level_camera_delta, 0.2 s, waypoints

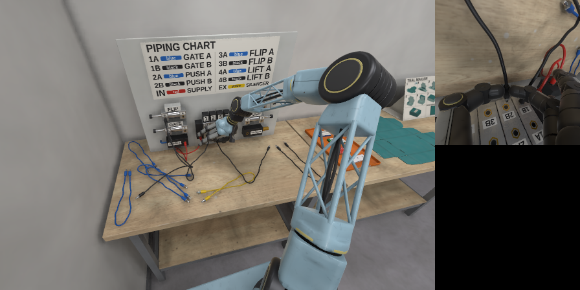R -8 650 810, -43 88 21, -88 -37 -28, 6, tips 0 -17 158, 30 94 177, 0 12 161, -30 94 176. Base. Head -16 40. Camera 750, 0 64 77, 100 0 0

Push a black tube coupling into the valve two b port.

R500494508498499501494t500508496i500500500m500486490r500500500 B500500500
